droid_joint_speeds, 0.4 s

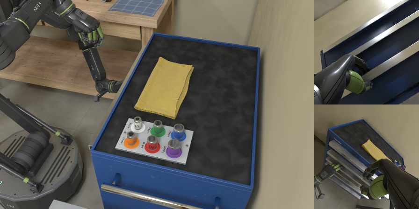R joints 104 10 -82 98 68 -93 80, 472 59 1062, 0 0 -100, 99 10 0, 23, tips 15 28 124, 23 66 125, 6 65 125, -10 40 66, -21 39 59. L joints 46 26 -105 53 -81 -74 160, 606 171 732, 93 -20 -31, -29 8 -95, 18, tips 16 -30 123, 23 -64 125, 6 -64 124, -10 -40 63, -21 -40 57. Torso joints 373. Base. Camera 961 -796 1674, -19 69 -70, 96 27 0

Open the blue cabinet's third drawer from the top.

[0.01, 0.00, 0.00, 0.02, 0.00, -0.01, 0.01, 0.76, 0.000, 0.000, 0.000, 0.000, 0.000, 0.000, 0.000, 0.000, 0.000, 0.000, 0.000, 0.000, 0.000, 0.000, 0.000, -0.10, 0.31, -0.13, 0.68, -0.01, -0.30, -0.37, 0.96, 0.000, 0.000, 0.000, 0.001, 0.003, -0.001, 0.000, 0.000, 0.000, 0.000, 0.000, -0.007, 0.000, -0.001, -0.006, 0.000, 0.001, 0.000, 0.001]
